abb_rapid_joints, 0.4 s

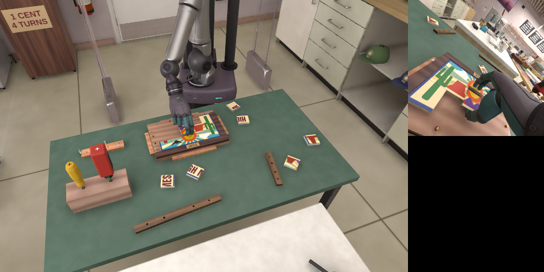R joints 56 1 28 135 79 33 -112, 416 -58 888, 17 6 -98, 94 29 18, 59, tips 15 10 124, 24 83 125, 6 84 125, -10 40 63, -22 39 58. Torso joints 557. Base. Camera 1212 -4 1675, -69 1 -73, 2 100 0
MoveAbsJ [56.0,0.7,27.5,135.3,78.8,32.7,-111.7], vmax, fine, tool0;
g_MoveTo 58.9;
Set_thumb [15.1,9.7,124.4];
Set_index [23.7,83.4,125.4];
Set_middle [6.2,83.7,125.4];
Set_ring [-9.8,40.0,62.7];
Set_little [-21.6,39.4,57.7];
Set_torso [556.6];
Set_base [0.0,0.0,0.0];

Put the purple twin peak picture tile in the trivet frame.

MoveAbsJ [54.5,2.4,28.7,133.9,80.5,30.0,-112.2], vmax, fine, tool0;
g_MoveTo 59.0;
Set_thumb [15.2,9.9,124.5];
Set_index [23.6,84.0,125.4];
Set_middle [6.1,83.7,125.5];
Set_ring [-9.8,40.0,65.9];
Set_little [-21.4,39.1,59.3];
